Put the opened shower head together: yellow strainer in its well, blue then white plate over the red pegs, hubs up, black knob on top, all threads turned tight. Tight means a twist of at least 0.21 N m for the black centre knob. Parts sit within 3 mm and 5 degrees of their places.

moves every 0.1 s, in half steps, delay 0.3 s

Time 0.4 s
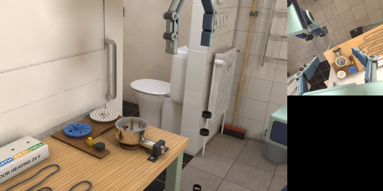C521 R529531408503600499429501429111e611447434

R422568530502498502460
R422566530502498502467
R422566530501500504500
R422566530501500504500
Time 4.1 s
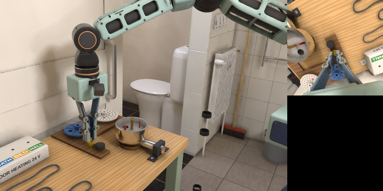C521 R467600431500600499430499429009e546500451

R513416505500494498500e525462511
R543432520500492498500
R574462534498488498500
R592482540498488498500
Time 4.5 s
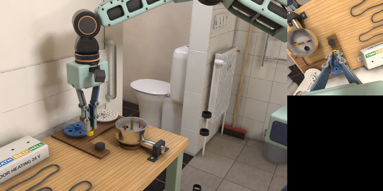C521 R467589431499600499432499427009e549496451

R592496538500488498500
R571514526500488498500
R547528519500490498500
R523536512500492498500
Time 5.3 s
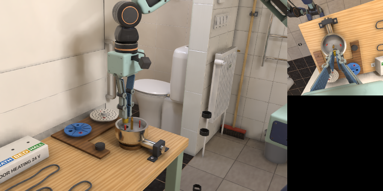C521 R492587442500600499443499418009e567477463

hold
R498506500e497506507
R500512498e495510507
R500520500
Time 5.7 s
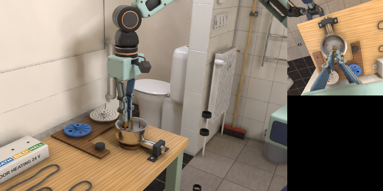C521 R492589442500600499443499418009e566478463

R500522500500498500500
R500520500
R500514500
hold
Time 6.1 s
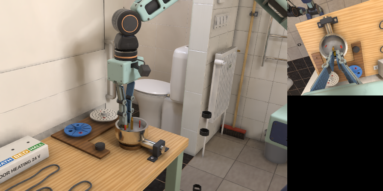C521 R492592442500600499443499418009e565480464

hold
R500502500500500500510
R500502500500500500507
hold
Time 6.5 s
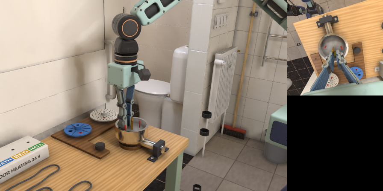C521 R492594442500600499444499417009e564481464

hold
hold
hold
R500476500
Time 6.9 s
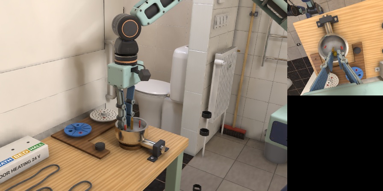C521 R492594442500600499444499417016e564481464

R494452501
R469440506
R439446512500500500522
R411470516500498500500
R396490519502496500500
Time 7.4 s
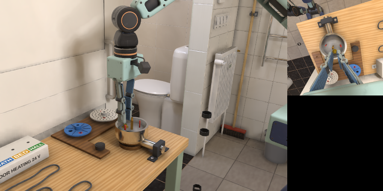C521 R491587442500600499444499417016e566479464

R392504520502496500500
R398512519
R416532517500496502500
R435556511
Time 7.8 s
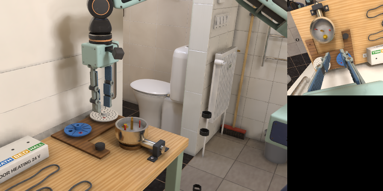C521 R471581446500600499446499416038e557488460

R460560506502498502500
R484550501
R496526501
hold
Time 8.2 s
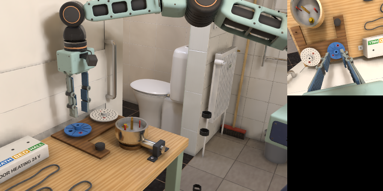C521 R455589449501600498447499415038e543511452

hold
hold
R498512502
R498524502
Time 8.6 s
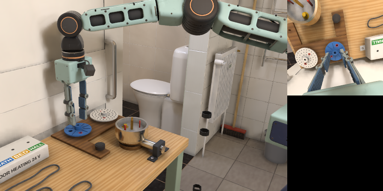C521 R454594449500600499447499415038e541516450

R500528502498500500500
R500522500
hold
R500504500
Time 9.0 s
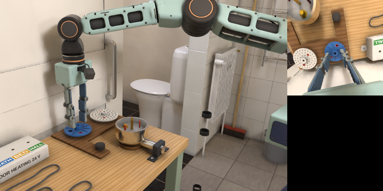C521 R454598450500600499447499415038e541517450

R500500500500500502462
hold
hold
hold
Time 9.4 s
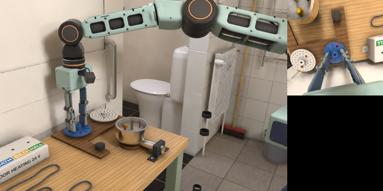C521 R454600450500600498447498415038e541518451

hold
hold
hold
hold
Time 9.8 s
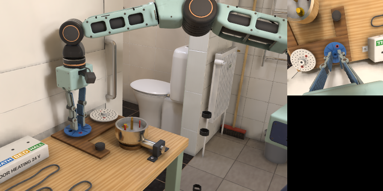C521 R454600450499600498447498415020e541517451

R500480500
R500454500500504500500
R504428499500518500500
R511418496500534498500e515458503
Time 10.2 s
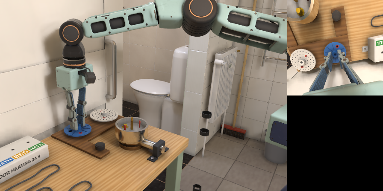C521 R454600450499600498447498415019e541517451

R537424490500550498500e531426522
R562442485500560500500
R586466482500566500500
R598486478498568498500
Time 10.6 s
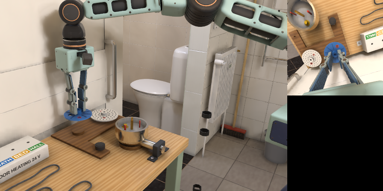C521 R456584449499600498433498426019e543510451

R603500475498568498500
R603500475500568498500
R599500474500566498500
R585502477498562498500e552446485
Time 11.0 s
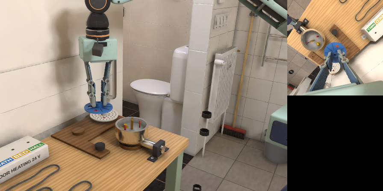C521 R474578444498600499406498466019e556486457

R560510486497544496500
R535516493499524496500
R513514495500510498500
hold
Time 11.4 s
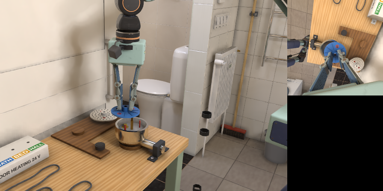C521 R494578439498600499401498513019e571470454

hold
hold
R502506500
R502512500
R502520498
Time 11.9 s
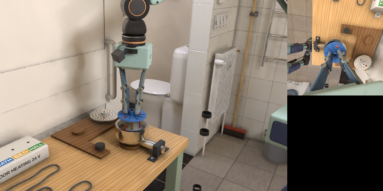C521 R497581438500600499402500520019e572468453

R500524498
R500526500
R500528502
R500528502
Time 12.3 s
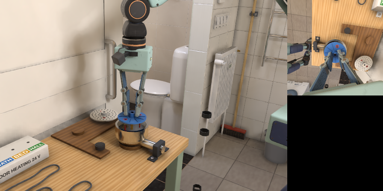C521 R497583438500600499402500520019e571469453

R500528500
R500520500
R500512500
R502506500
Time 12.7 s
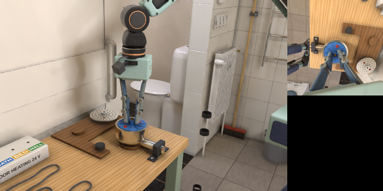C521 R497589438500600499402500520019e569471454

hold
hold
R500504500500500500510
R500504500500500500506
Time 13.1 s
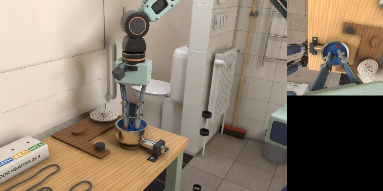C521 R497592438500600499402500520019e568472454

hold
hold
hold
hold
R500480500
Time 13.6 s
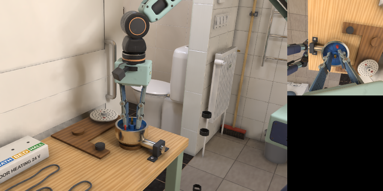C521 R497592438500600499402500520025e568472454

R497458505500498500512
R481448528500494500500
R464454554500490500500
R450476575500484498500e486530540
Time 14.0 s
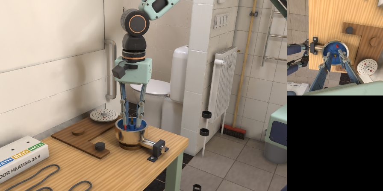C521 R497589438500600499402500519026e568472454

R446494585500480498500e473546546
R441502592500478500500
R442502587500476502500
R442508587500476502500
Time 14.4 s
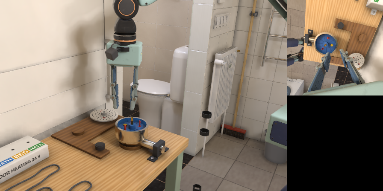C521 R489581451500600499400500510037e569473458

R445520581500478500500
R458546564502478500500
R473562540502482502500
R489556517500488502500
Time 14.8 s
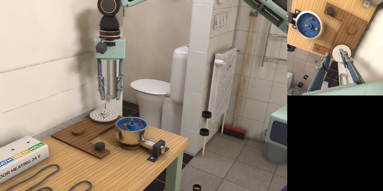C521 R477582470500600498400500493037e561486466

R497540505
R498520500
R500506498
hold
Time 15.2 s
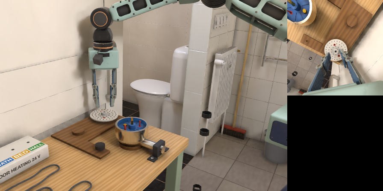C521 R472594478500600498402500481037e555499470

hold
R498510500
R498520500502500502500
R498524498e497512507
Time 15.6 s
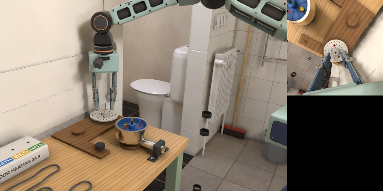C521 R472596478500600498402500481037e554500470

R500520498e497512507
R500512500
hold
R500500500
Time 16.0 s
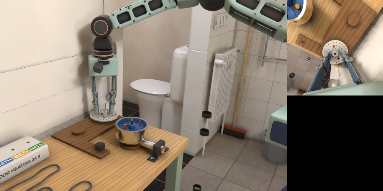C521 R471599477499600499402499481037e554501470

R500500500500500500463
hold
hold
hold
